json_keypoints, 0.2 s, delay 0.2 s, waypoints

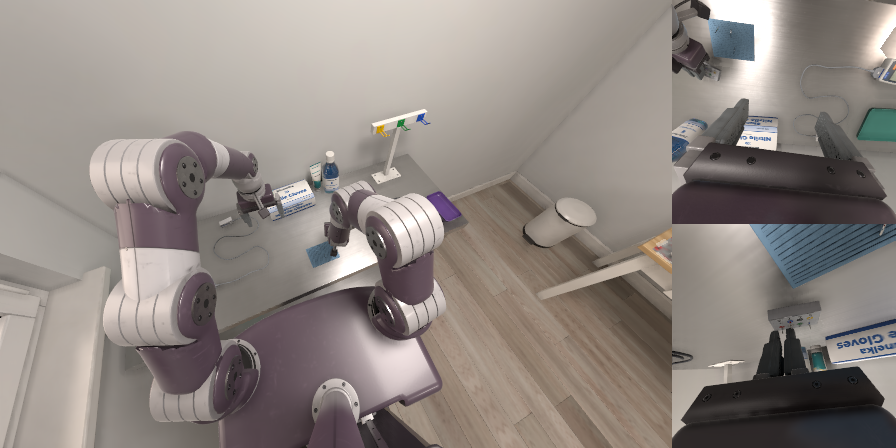R 489 -193 36, 65 -19 -74, 28 96 0, 9. L 463 57 253, 0 0 -100, 0 100 0, 94. Camera 8 -23 857, 50 -18 -85, -33 -94 0
{"right": {"points": [410.6, -170.2, 124.4, 484.7, -206.6, 36.1, 492.7, -178.8, 36.1]}, "left": {"points": [462.9, 56.9, 372.9, 462.7, 114.1, 253.0, 462.6, 0.1, 252.8]}}

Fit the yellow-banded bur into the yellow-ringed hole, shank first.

{"right": {"points": [411.0, -171.1, 125.5, 484.9, -205.6, 36.5, 492.1, -180.7, 36.6]}, "left": {"points": [462.6, 56.1, 372.7, 462.5, 113.2, 252.8, 462.4, -0.8, 252.7]}}
